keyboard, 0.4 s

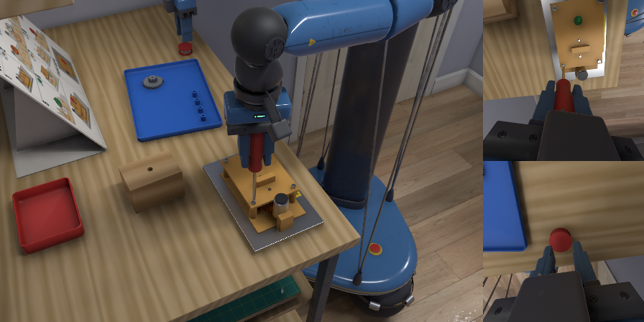R -156 668 1144, 0 100 0, -45 0 89, 30. L 24 543 541, 0 100 0, 99 0 14, 27. Base. Camera 723, 0 72 70, 100 0 0

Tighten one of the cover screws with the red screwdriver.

L> f2 q50 x26
